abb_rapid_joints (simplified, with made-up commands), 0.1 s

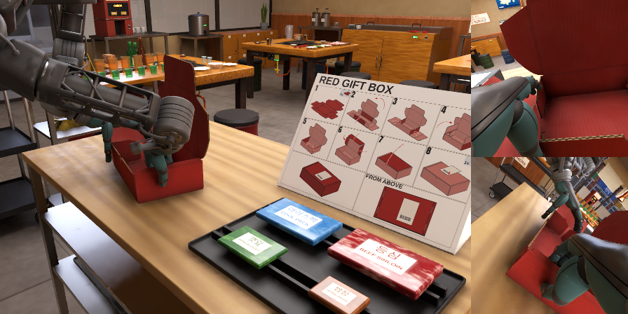R joints -39 41 13 101 89 -81 -121, 200 -371 868, 7 17 -98, -25 96 15, 18, tips 16 37 122, 24 71 125, 6 70 124, -10 44 58. L joints -14 -2 -86 83 -65 -88 128, 128 -162 871, 32 -30 -90, -86 -49 -14, 96, tips -14 3 119, 21 -130 107, 4 -130 108, -13 -130 105. Torso joints 531. Base. Camera 156 -1242 1262, 23 90 -37, 97 -25 -1
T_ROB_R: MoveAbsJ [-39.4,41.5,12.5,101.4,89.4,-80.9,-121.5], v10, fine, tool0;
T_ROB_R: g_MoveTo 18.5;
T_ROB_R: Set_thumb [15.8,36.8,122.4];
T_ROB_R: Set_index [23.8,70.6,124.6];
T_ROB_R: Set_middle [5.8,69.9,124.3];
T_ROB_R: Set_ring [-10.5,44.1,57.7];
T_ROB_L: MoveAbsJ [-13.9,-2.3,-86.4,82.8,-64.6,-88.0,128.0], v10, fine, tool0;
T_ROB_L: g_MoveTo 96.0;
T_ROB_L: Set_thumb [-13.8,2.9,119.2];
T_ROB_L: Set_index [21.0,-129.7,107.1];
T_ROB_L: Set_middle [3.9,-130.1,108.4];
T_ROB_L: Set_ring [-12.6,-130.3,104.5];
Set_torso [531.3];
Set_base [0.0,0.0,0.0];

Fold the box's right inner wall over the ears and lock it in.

T_ROB_R: MoveAbsJ [-41.9,41.3,11.4,106.4,80.7,-74.8,-115.4], v200, fine, tool0;
T_ROB_R: g_MoveTo 2.5;
T_ROB_R: Set_thumb [16.3,42.5,121.0];
T_ROB_R: Set_index [23.5,67.9,124.2];
T_ROB_R: Set_middle [5.6,68.1,123.9];
T_ROB_R: Set_ring [-10.5,43.2,56.7];
T_ROB_L: MoveAbsJ [-14.0,-1.8,-86.2,83.4,-64.0,-87.7,127.8], v30, fine, tool0;
T_ROB_L: Set_thumb [-12.8,2.9,119.2];
T_ROB_L: Set_index [20.0,-126.2,109.1];
T_ROB_L: Set_middle [3.9,-130.3,108.3];
T_ROB_L: Set_ring [-12.8,-129.6,105.1];
Set_torso [530.0];
Set_base [0.0,-0.1,0.0];
